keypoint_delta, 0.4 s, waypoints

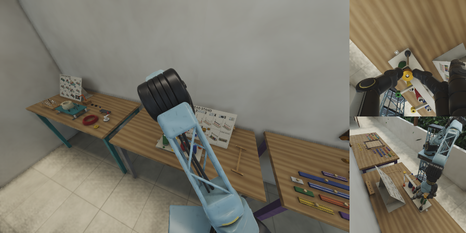R -96 598 716, -1 100 0, 86 0 51, 18, tips 0 -22 175, 30 103 173, 0 20 177, -30 95 176. Base. Camera 827, 0 64 77, 100 0 0

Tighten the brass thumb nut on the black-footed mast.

R502500497497500495504500499t500499500i500501500m500502500r500500500 B500500500
